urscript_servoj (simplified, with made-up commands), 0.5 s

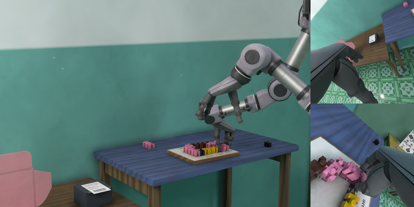R joints 18 1 55 -25 -100 137, 404 -367 40, 0 0 -100, -72 -69 0, 18, tips 15 29 124, 22 62 126, 5 62 125, -12 42 56, -28 39 52. L joints -7 23 140 26 -91 2, 393 287 310, 2 2 -100, -95 32 -1, 96, tips 15 12 123, 26 -105 124, 5 -106 125, -16 -106 122, -40 -102 103. Torso joints 728. Base. Camera 348 1734 611, 17 -97 -18, -98 -17 -1
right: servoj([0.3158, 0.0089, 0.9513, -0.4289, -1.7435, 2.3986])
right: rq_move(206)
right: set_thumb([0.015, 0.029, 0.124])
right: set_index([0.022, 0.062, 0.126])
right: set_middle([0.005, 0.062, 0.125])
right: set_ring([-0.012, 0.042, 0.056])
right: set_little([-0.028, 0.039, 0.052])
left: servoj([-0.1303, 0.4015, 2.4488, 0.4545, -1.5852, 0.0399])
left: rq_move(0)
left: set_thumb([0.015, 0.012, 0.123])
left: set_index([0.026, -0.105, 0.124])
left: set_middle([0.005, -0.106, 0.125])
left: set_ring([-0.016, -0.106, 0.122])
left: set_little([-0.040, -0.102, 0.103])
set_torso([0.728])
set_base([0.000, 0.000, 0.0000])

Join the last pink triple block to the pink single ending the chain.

right: servoj([0.2901, -0.0002, 0.9831, -0.4479, -1.7431, 2.3860])
right: rq_move(246)
right: set_thumb([0.020, 0.064, 0.108])
right: set_index([0.020, 0.041, 0.118])
right: set_middle([0.005, 0.045, 0.117])
right: set_ring([-0.012, 0.043, 0.056])
right: set_little([-0.028, 0.040, 0.051])
left: servoj([-0.1312, 0.4030, 2.4493, 0.4551, -1.5844, 0.0409])
set_base([0.000, 0.000, 0.0001])
